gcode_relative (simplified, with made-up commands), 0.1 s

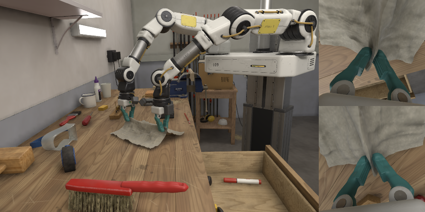R 524 -312 932, 0 0 -100, 100 7 0, 2. L 509 -103 933, 0 0 -100, -100 -7 0, 2. Camera 1056 519 1238, -63 -73 -25, -75 66 -5

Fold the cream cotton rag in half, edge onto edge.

T1 G91 G1 X4.8 Y-0.2 Z7.0 A0.0 B0.0 C0.0 S5.7
T2 G91 G1 X4.5 Y1.3 Z7.0 A-0.6 B-0.8 C0.0 S0.0
